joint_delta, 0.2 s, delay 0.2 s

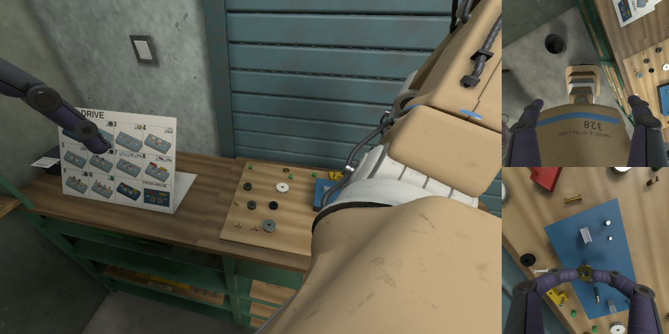R joints 11 134 -88 111 -12 22 0, 30 -642 84, 0 0 -100, 6 100 0, 18, tips 0 -18 130, 0 17 130. L joints 166 -19 -131 63 -2 93 -40, 280 -46 437, 0 0 -100, 0 -100 0, 126, tips 0 75 146, 0 -74 147. Torso joints 513. Base. Head -54 40. Camera 67 -73 542, 44 -62 -65, -81 -58 0

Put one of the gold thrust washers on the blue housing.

R502481496495502485500485t500503499i500496498 B500500500 E500500
